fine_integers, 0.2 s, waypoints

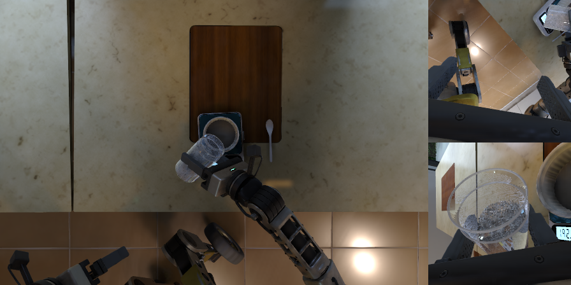R 339 -417 132, 83 17 -53, -33 -61 -72, 61. L 320 -142 302, -22 -35 -91, -14 -91 38, 110. Camera 357 -475 1075, -3 1 -100, -71 -71 1
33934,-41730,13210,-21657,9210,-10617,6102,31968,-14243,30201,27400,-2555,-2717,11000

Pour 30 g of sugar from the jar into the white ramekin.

33910,-41723,13267,-21642,9214,-10612,5117,31953,-14234,30203,27416,-2559,-2719,11000
